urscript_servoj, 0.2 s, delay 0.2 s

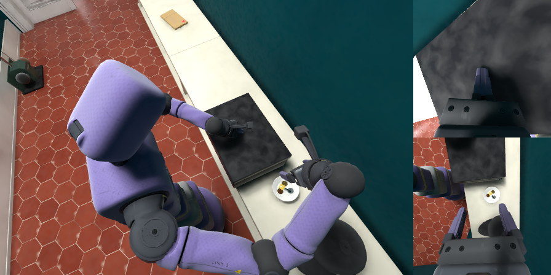R joints 76 39 -38 83 88 -109 -51, 419 -151 756, 4 43 -90, 100 0 5, 61. L joints 37 39 -59 110 12 -73 -157, 409 121 532, 63 1 -78, -49 -77 -41, 0. Torso joints 353. Camera 190 -235 1296, 9 46 -88, 91 -40 -12
servoj([1.3226, 0.6736, -0.6641, 1.4540, 1.5321, -1.8971, -0.8886]) # right
rq_move(27) # right
servoj([0.6411, 0.6785, -1.0336, 1.9114, 0.2154, -1.2687, -2.7451]) # left
rq_move(255) # left
set_torso([0.353])

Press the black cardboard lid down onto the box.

servoj([1.3208, 0.6784, -0.6605, 1.4676, 1.5363, -1.8988, -0.8803]) # right
servoj([0.6932, 0.7634, -0.9852, 2.2163, 0.3243, -1.5247, -2.7129]) # left
rq_move(107) # left
